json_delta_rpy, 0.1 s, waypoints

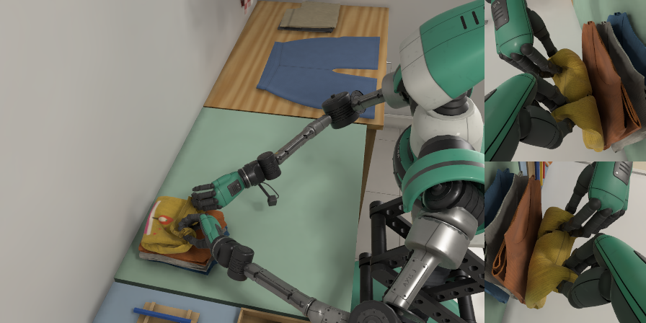R 644 77 118, 90 -4 -44, 16 96 23, 0, tips 15 43 122, 18 60 126, 3 57 126, -12 51 122, -28 52 109. L 647 193 114, 90 -5 -44, -3 98 -18, 3, tips 15 -43 121, 21 -61 126, 3 -60 126, -12 -53 122, -28 -56 109. Base. Camera 312 877 1067, 18 -71 -68, -98 -19 -6

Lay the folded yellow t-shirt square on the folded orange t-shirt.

{"right": {"position": {"x": -1.8, "y": -0.9, "z": -1.5}, "thumb": {"thumb_x": 3.9, "thumb_y": 22.8, "thumb_z": -11.1}, "index": {"index_x": 1.1, "index_y": -19.6, "index_z": -7.8}, "middle": {"middle_x": 1.2, "middle_y": -9.7, "middle_z": -4.6}, "ring": {"ring_x": 0.0, "ring_y": -0.1, "ring_z": 0.0}, "little": {"little_x": 0.1, "little_y": 0.0, "little_z": 0.0}}, "left": {"position": {"x": -1.7, "y": 2.1, "z": -1.4}, "rotation": {"roll": -0.2, "pitch": -0.2, "yaw": 0.0}, "grip": 0.00, "thumb": {"thumb_x": 3.5, "thumb_y": -20.5, "thumb_z": -9.9}, "index": {"index_x": -1.0, "index_y": 17.6, "index_z": -6.7}, "middle": {"middle_x": 0.9, "middle_y": 10.3, "middle_z": -4.6}, "ring": {"ring_x": 0.0, "ring_y": -0.1, "ring_z": -0.1}, "little": {"little_x": 0.1, "little_y": 0.0, "little_z": 0.0}}, "base": {"forward": 0.0, "left": -0.7, "turn_left": 0.0}}
